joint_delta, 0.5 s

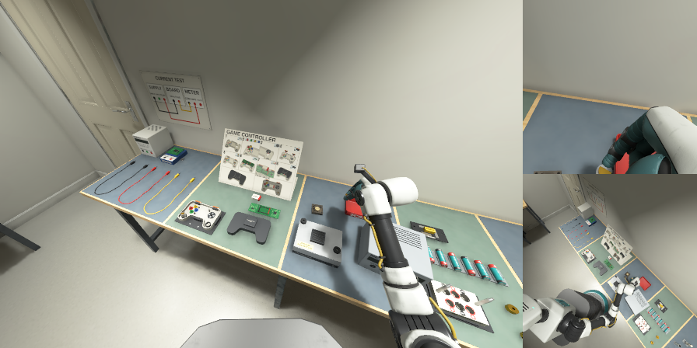R joints 18 27 109 20 -81 53, 540 -350 180, 25 35 -90, 80 -59 -1, 3, tips 15 36 124, 15 61 125, 6 45 62, -10 43 55, -22 42 50. Torso joints 380. Base. Camera 87 -9 691, 75 -1 -66, -1 -100 0

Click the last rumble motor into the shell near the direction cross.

R498504500504503502497t504532484i506469484m500500500r500500500l501499501 B510651591
